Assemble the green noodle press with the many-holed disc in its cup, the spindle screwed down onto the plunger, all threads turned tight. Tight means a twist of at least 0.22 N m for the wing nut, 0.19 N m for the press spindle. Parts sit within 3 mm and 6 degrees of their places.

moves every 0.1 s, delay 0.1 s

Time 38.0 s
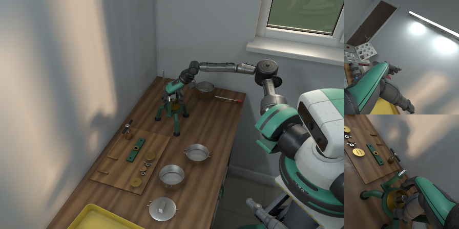C540 R503724550503600503400503495051t515513624i524578625m506579625r490543556l478542551e607670533 L531627329427505568568515572096t515512623i521394624m504394625r487393622l472396602e635694296

hold
hold
R500500500t500513499i500495500m500493499
Rt500502500i500499500m500499500
Rt500499500i500501500m500501500
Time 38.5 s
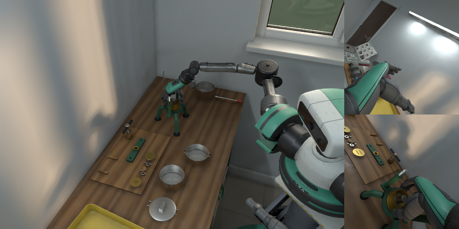C540 R503724550502600503400503495051t515513625i524578626m506579626r490543556l478542551e607670533 L531627329427505568568515572096t515512623i521394624m504394625r487393622l472396602e635694296

Rt500499500i500502500m500502500
Rt500499500i500502500m500502500
Rt500498500i500503500m500503500
Rt500494500i500507500m500506500r500498502l500499502
Rt501495500r500499504l500499503
Rt501498500r500497504l501498506
Rr500499506l501500504
